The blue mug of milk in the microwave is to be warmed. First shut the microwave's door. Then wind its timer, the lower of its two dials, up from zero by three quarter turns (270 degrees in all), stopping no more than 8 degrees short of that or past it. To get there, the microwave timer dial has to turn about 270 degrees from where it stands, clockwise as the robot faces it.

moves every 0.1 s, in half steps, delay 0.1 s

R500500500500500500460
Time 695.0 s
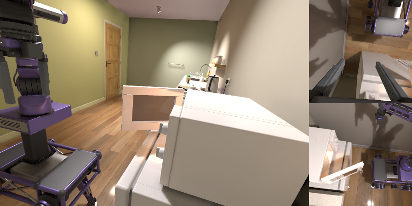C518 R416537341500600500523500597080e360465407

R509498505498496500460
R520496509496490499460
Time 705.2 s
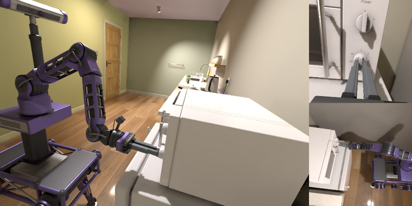C518 R511581353596506472472501404009e419507413

R500500498535502491500
R500500498556504483500
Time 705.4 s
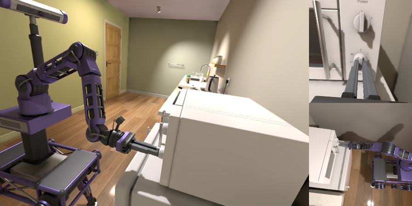C518 R511581353596506473472514405009e418506411

R500500498578506478500e477486453
R500500498591506474500
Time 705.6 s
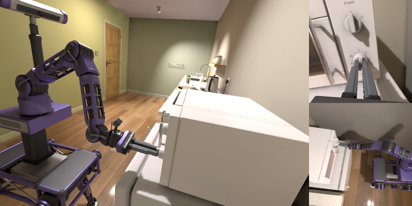C518 R511581353596505473473542414009e416504406

R500500498599506473500
R500500498603508472500
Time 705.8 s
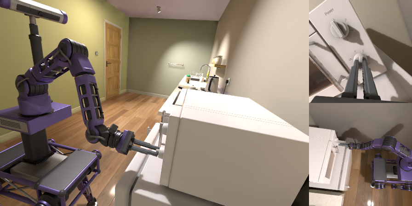C518 R511581353596505473478573436009e413504400

R500500498605508472500
R500500498603506472500e467498442
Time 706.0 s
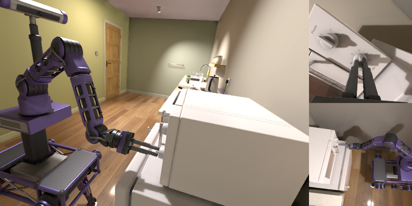C518 R511581353596505473486595471009e410503395

R500498498603506472500
R500498498605508472500
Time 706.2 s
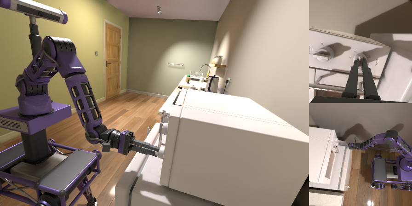C518 R511581353596505474497600509009e406503388

R500498498603508470500
R500498498605508470500e465514443
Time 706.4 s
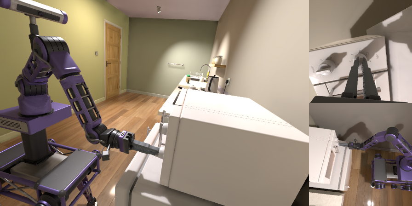C518 R511581353596505473508588546009e403504383

R500496498605506472500
R499496496603506470500
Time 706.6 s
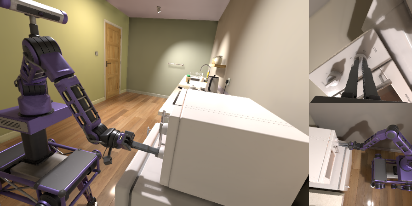C518 R511581353596505473518562576009e399506376

R499496496603506470500
R499496496605506470500e457534442
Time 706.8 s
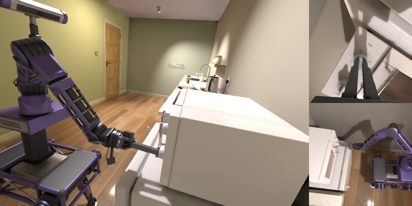C518 R511581354596505473525526593009e395509371

R499496494603506470500
R499496494603506470500
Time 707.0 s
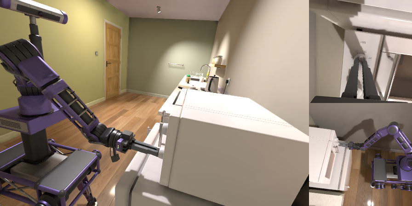C518 R511581354596506473527485595009e390513364

R497496492604508468500
R497496492603510470500e455564446
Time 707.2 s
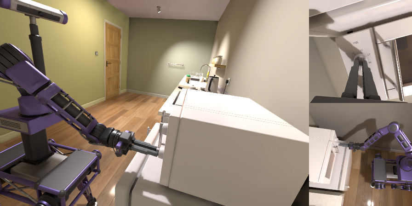C518 R511581354596505474525447581009e386519358

R497498492603510470500
R497498492597508471500
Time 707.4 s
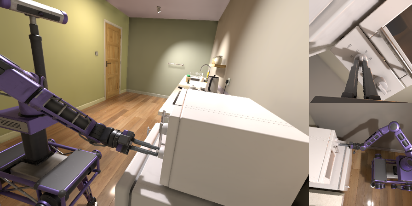C518 R511581354596506473520417553009e380527353

R497498492587508475500
R497498490570508479500
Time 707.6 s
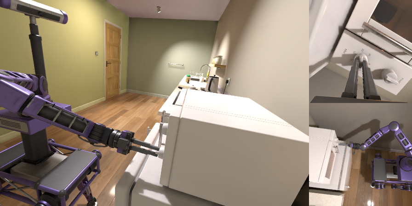C518 R511581354596506474512403522009e376534349

R497498490550508484500
R497498490529506492500
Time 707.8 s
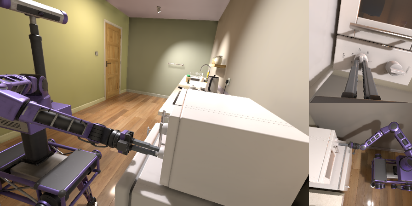C518 R511581354596505473506400502009e374540347

hold
hold
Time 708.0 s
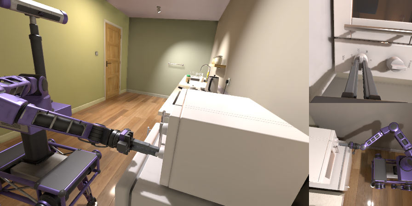C518 R511581354596505473505400497009e374541347

hold
R500500500500500500500
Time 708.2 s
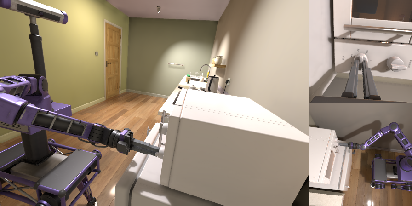C518 R511581354596505473505400497009e374541347

hold
hold
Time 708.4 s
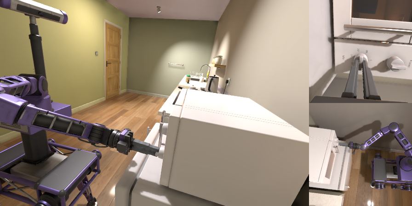C518 R511581354596505474505400497009e374541347

hold
R500500500500500500517
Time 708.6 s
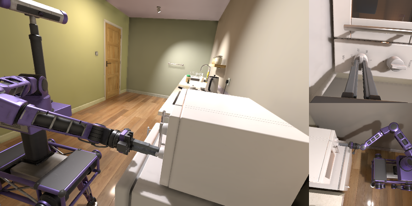C518 R511581354596505474505400497009e374541347

hold
hold
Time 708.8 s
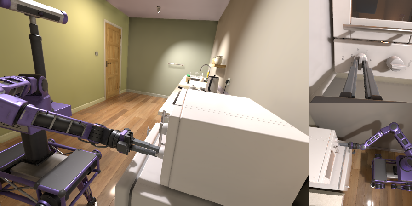C518 R511581354596505473504400497026e374541347

hold
R498502500498500500519
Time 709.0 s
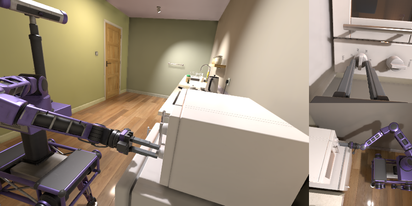C518 R511581354596505474504400497026e374541347

R488500500498504500500
R474498500498504500540
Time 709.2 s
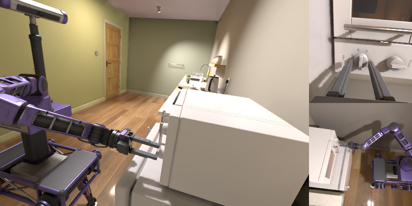C518 R510581354596505472504400498045e373541347

R457498507
R444500515
